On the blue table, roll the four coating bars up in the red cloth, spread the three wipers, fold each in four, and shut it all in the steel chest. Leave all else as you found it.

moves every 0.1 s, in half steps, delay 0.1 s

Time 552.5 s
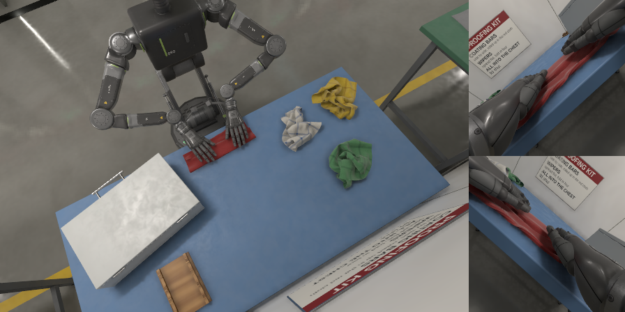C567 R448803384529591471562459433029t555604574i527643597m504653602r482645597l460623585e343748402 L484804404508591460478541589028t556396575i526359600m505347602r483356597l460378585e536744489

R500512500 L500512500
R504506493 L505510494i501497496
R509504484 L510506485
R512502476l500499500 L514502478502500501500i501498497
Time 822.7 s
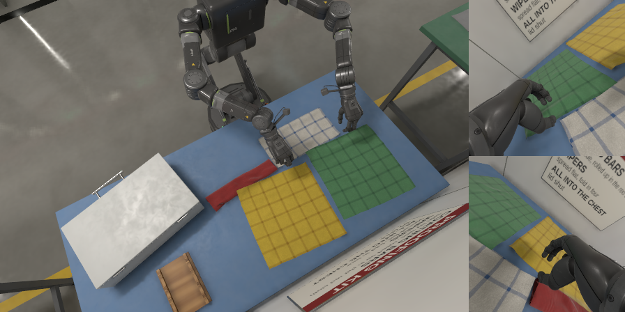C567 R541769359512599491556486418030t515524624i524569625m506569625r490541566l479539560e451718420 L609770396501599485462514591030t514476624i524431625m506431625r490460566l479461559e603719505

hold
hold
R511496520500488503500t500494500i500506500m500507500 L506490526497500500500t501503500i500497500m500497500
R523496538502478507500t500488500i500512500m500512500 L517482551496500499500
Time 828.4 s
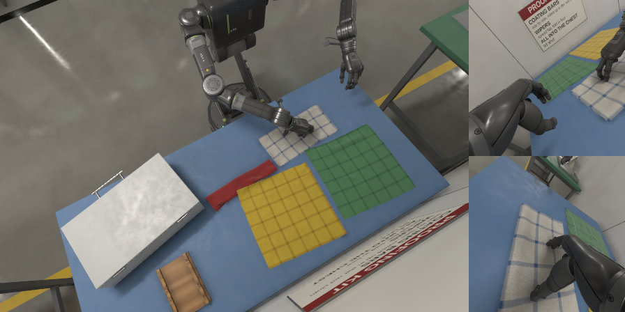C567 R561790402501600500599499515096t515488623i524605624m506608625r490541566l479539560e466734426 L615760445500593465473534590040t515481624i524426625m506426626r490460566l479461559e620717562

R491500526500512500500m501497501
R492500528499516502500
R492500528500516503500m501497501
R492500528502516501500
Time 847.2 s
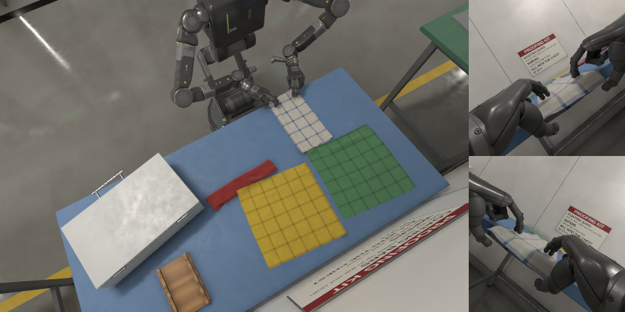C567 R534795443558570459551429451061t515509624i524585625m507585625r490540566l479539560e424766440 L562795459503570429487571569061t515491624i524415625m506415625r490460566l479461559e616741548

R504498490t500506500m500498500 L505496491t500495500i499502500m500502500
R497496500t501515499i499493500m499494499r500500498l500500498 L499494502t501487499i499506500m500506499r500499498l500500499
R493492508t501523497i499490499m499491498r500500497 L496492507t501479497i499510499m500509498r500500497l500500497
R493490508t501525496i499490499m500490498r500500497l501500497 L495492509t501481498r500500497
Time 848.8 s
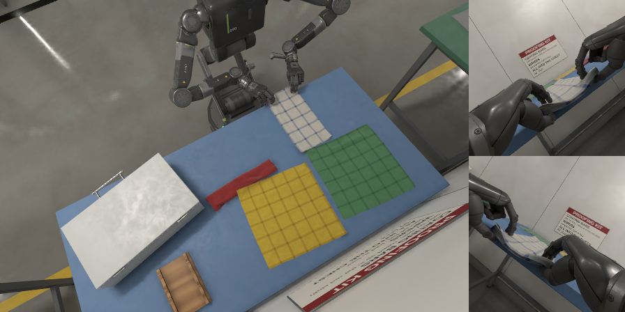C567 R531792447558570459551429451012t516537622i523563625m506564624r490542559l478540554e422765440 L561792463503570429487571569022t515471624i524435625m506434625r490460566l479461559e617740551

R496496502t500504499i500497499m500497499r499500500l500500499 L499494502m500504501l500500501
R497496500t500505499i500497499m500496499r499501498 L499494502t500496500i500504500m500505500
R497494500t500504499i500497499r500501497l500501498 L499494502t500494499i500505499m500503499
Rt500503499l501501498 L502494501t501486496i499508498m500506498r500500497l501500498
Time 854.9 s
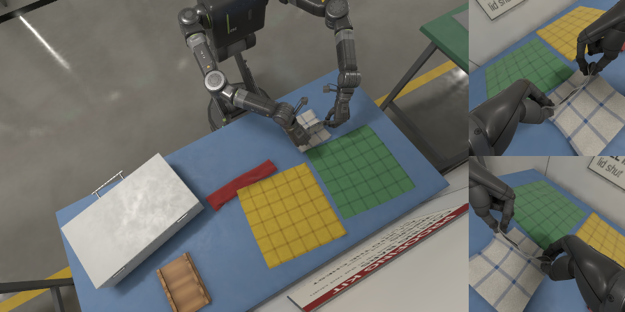C567 R564779386509595531568517429000t516544623i524557625m507555624r490543556l478542551e475728428 L595779403469595510477483596000t515461625i524451625m505451625r490457556l478458551e598714498

R497498500 L499498502
Ri499493498m499496498
hold
hold
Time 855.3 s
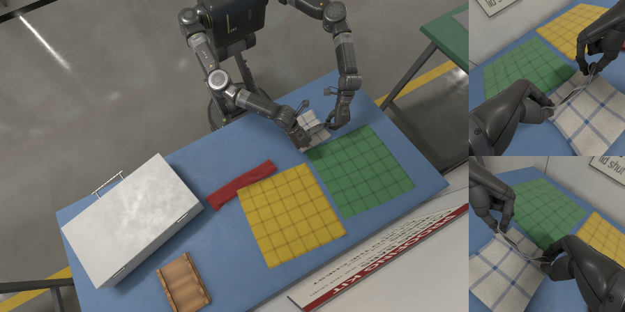C567 R564779386509595531568517429000t516543623i524556626m506555624r490543556l478542551e475728428 L595779403469595510477483596000t515461625i524451625m505451625r490457556l478458551e597714498

Rt500509496m500496498
R497496503 L499496504
R496496505
hold
hold
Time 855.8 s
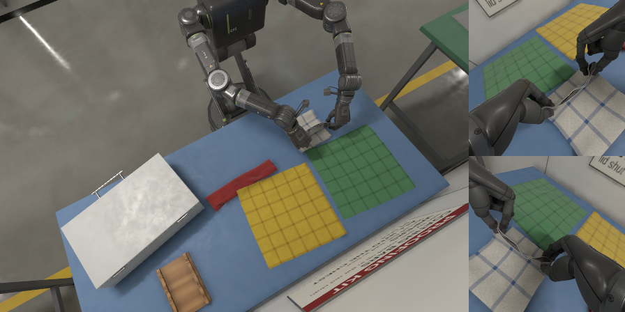C567 R564779386509595531568517429000t516543623i524556626m506554624r490543556l478542551e474728428 L595779403469595510477483596000t515461625i524451625m505451625r490457556l478458551e598714499

Rt500510497
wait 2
R497498500502502501500 L499500502
R498508496504506501500m500495498 L501508498503494503500
R501516493508512499500i498493497 L505518494506488508500
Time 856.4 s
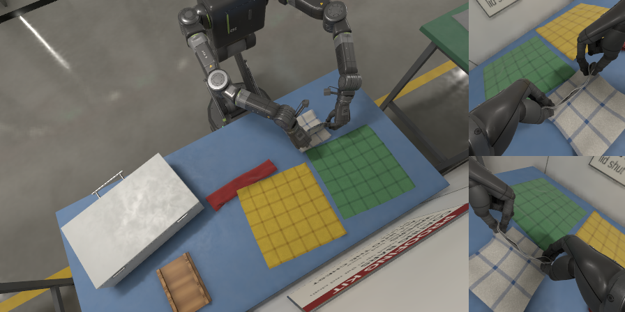C567 R564780385509594532567518428000t516543623i524556626m506555624r490543556l478542551e476728429 L595780403469595510477483596000t515461625i524451625m505451625r490457556l478458551e597715498

R504524490511516499500 L508522491508484509500
R503522487511516502500 L508522491508484509500
R502520491509514502500 L504518493505486507500
R500514497507512501500 L501516498505488504500
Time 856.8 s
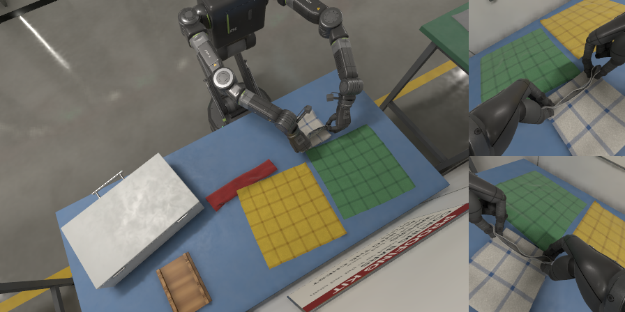C567 R565785383512592538560524423000t516543623i524556625m507555625r490543556l478542551e484728433 L596784400462592511468476592000t515461625i524451625m505451625r490457556l478458551e592720493

R498512499506512500500 L501514498503488503500
R497510500503510500500 L500512500503490503500
R496506502502506501500
L499500502
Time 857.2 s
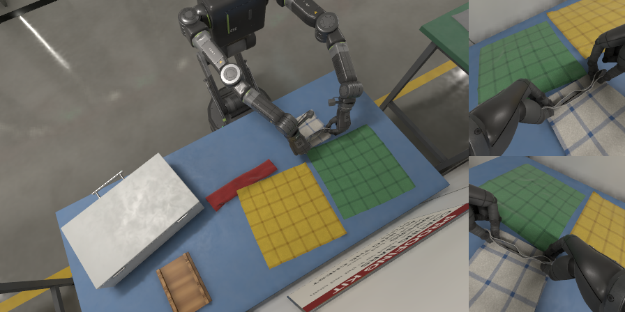C567 R566787382515590540553527420000t516543623i523556625m507555625r490543556l478542551e488728436 L597788400459590510462473588000t515461625i524451625m505451625r490457556l478458551e590722492

hold
hold
hold
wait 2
L496496505
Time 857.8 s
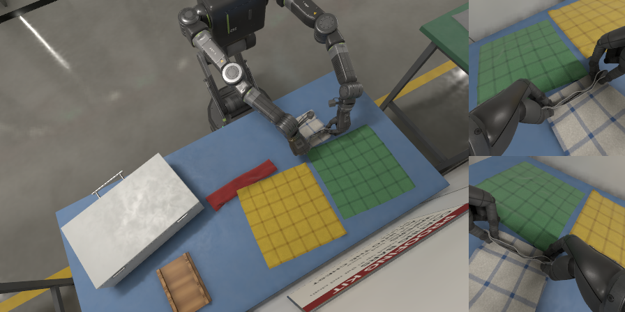C567 R566788382514590540553528420000t516543623i523556625m507555625r490543556l478542551e489728437 L597788400459590510462473588000t515461625i524451625m505451625r490457556l478458551e589722491

hold
L497496503
hold
hold
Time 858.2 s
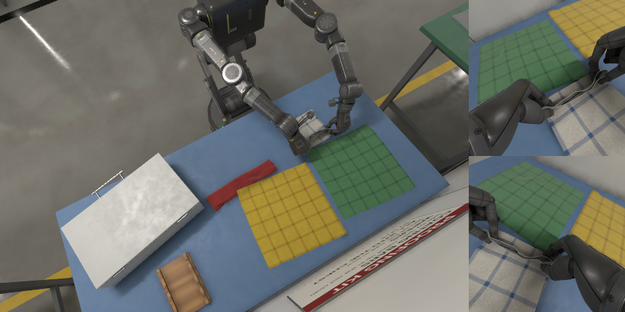C567 R566788382514590540553528420000t516543623i523556625m507555625r490543556l478542551e489728437 L597788400459590510462473588000t515461625i524451625m505451625r490457556l478458551e590722492

hold
R496496502498500499500t500509497i499493498m499496498 L499496502t503469486i495514493m500511493
R497496500497500497500t499502499i500497499m499500499r500499503l501500501 L500494500498500499500t502481492i498506497m501503497r500500503l500500502
R497496500t499493500i500503499m500505500r500499504l501498505 L498494499496500499500t500499498i499492501m501492500r500504505l501503505
R499494502497500497500t499488501i500506500m500507501r500498508 L498494499t498507499i498487501m500487501r500501506l500501506
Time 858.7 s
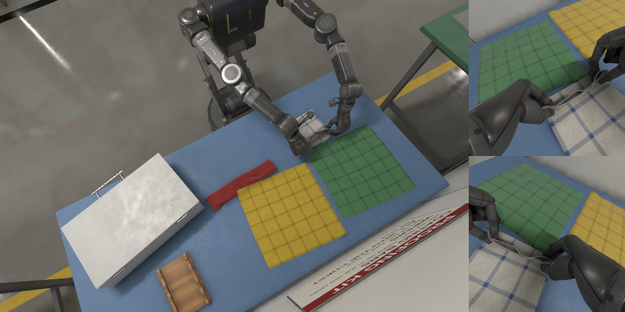C567 R566788381515591539553526419000t516542623i524557625m506556624r490542558l478541553e488728436 L597787399459591509462474589000t516460625i525448626m506449624r490458558l478459553e590722492

R502492501t499488501i500506500m500506501r500499504 L500494500496500499500t499509499i499486500m500487501r500501504l500501503
R498494499497500497500t499495501i500502501m500502501l500500502 L500494500t499503500i499497499m500497501r500500502l500500502
R500494497495500496500t500494500i500505500m500505500r500500502l500500502 L501494496495500496500t500504500i499498499m500497500r500500502l501500502
R501496493493500496500 L504494493493498496500t500506501i500496500m500495500r500500502
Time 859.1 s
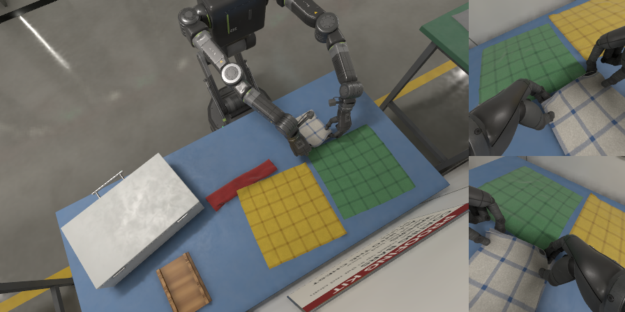C567 R567787380517591537554523419017t515531625i524563626m506563626r490541563l478540557e488728436 L598787398460591507461477589013t515467624i524439625m506439625r490459563l478460557e590722492

R502496491493500496500r500500502l500500502 L504496490493500496500t500506500i500495500m500495500r500500502l500500502
R504494493494500495500r500500502 L505494491493500496500r500500502
R504494493494500495500e521492515 L502496491493500496500l500501501
R502494491491500495500t500499500i500501500m500501500e525494517 L504494490491500498500t500502500i500499500m500499500r500501501
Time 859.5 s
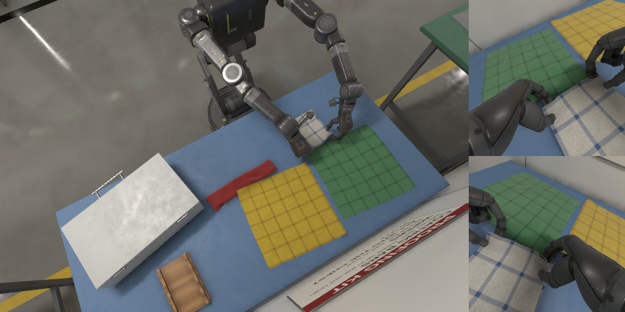C567 R568787378519592533554518418024t515527624i524566625m506566625r490541566l478540559e491728438 L599787395462593502461482590023t515472624i524434625m506434625r490459565l478461559e590723492

R502492491491500495500l501499501e503500503 L505494491490500496500t500501500
R501492493492500493500e476510485 L505490491490500496500i500499500m500499500l501500500
R499492492490500494500 L502490491490500494500
R502490491490500494500 L504488490490500494500
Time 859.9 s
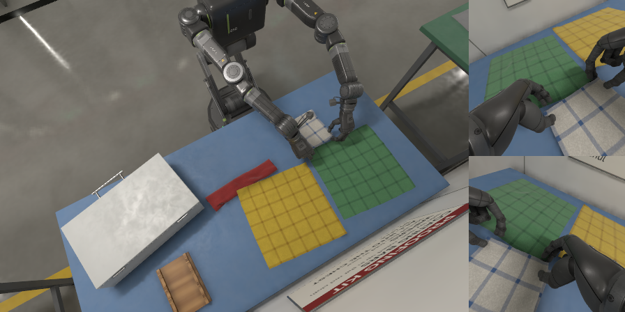C567 R570786375523593527555510417025t515527624i524567625m506567625r490541566l479539560e488728436 L601785392465593495461490591025t515473624i524433625m506433625r490460566l479461559e590723492

R502492491490500494500 L504490493490500494500
R502488494491500492500t500497500i500503500m500503500 L505488494490498496500t500503500i500497500m500497500
R492478503490502496500t500496500i500504500m500504500 L500480506492498493500t500504500i500496500m500496500e519474514
R483468514489502501500 L493470518494498489500
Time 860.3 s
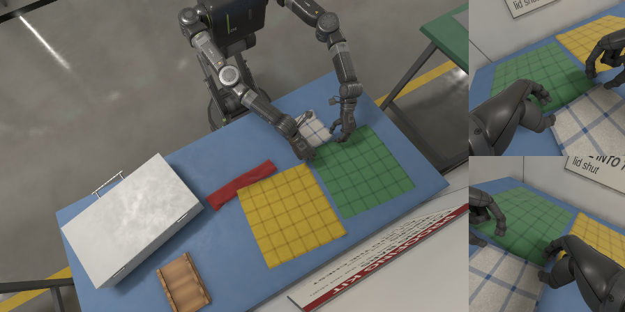C567 R571783373527594520555503417030t515524624i524570625m506569625r490541566l479539560e482730432 L602783391468594489460497591030t515476624i524430625m506430625r490460566l479461559e593721494

R473462522487502502500t500498500m500502500 L491462529495498488500
R474458527487502502500e437474469 L490458533496496489500
R474458527487504502500 L491456535495496488500
R475460526487504502500 L490458533495496488500
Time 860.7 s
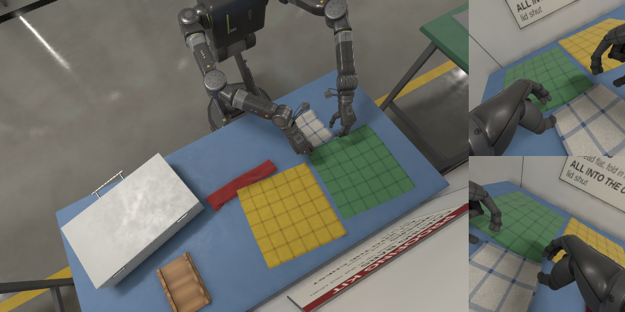C567 R565776377525596511553496415034t515523624i524571625m506571625r490541566l479539560e467725425 L601776396477596485458504590033t515477624i524429625m506429626r490460566l479461559e600707502

R480470520 L491470526497498492500
R491482511497500500500 L494484513
hold
hold
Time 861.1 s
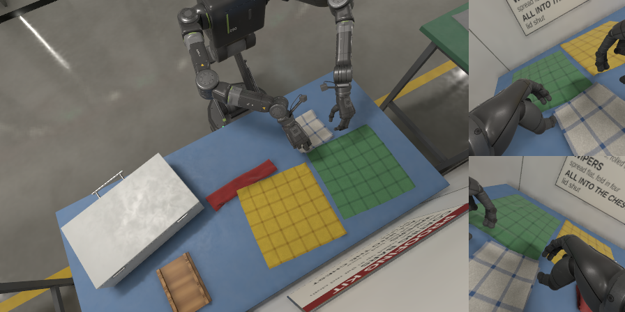C567 R563772379525597507552493415034t515523624i524571625m506571625r490541566l479539560e463723423 L600772400481597483457507590033t515477624i524429625m506429626r490460566l479461559e601700504

hold
R497498503
L497496503
R500502513499502504500 L505494510500500497500e508508507
